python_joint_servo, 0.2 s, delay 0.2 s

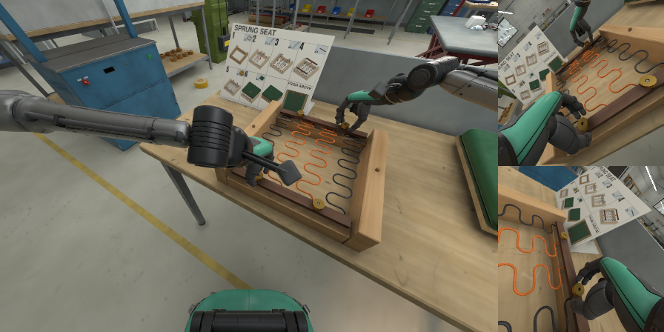R joints 97 65 -85 88 85 -52 4, 633 -320 84, 2 0 -100, 94 35 2, 34, tips 15 22 124, 24 71 126, 6 72 125, -10 41 65, -21 39 58. L joints 112 37 -101 130 56 -65 73, 422 -23 85, 2 -2 -100, -86 51 -3, 33, tips 15 -23 124, 24 -71 125, 7 -71 125, -10 -40 65, -22 -40 58. Torso joints 177. Base. Head 0 38. Camera 176 0 415, 64 0 -77, 0 -100 0
right.servo_j([1.700, 1.127, -1.492, 1.531, 1.492, -0.904, 0.063])
right.gripper.move(0.034)
right.move_thumb(0.015, 0.022, 0.124)
right.move_index(0.024, 0.071, 0.126)
right.move_middle(0.006, 0.072, 0.125)
right.move_ring(-0.010, 0.041, 0.065)
right.move_little(-0.021, 0.039, 0.058)
left.servo_j([1.958, 0.645, -1.760, 2.270, 0.979, -1.134, 1.270])
left.gripper.move(0.033)
left.move_thumb(0.015, -0.023, 0.124)
left.move_index(0.024, -0.071, 0.125)
left.move_middle(0.007, -0.071, 0.125)
left.move_ring(-0.010, -0.040, 0.065)
left.move_little(-0.022, -0.040, 0.058)
torso.move(0.177)
base.move(0.000, 0.000, 0.000)
head.move(0.000, 0.662)

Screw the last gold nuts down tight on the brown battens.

right.servo_j([1.647, 0.941, -1.377, 1.093, 2.015, -1.207, -1.002])
right.move_ring(-0.010, 0.041, 0.066)
right.move_little(-0.021, 0.039, 0.059)
left.servo_j([1.934, 0.360, -1.720, 2.152, 1.017, -1.671, 1.958])
left.gripper.move(0.034)
left.move_index(0.024, -0.072, 0.126)
left.move_ring(-0.010, -0.041, 0.066)
left.move_little(-0.021, -0.039, 0.060)
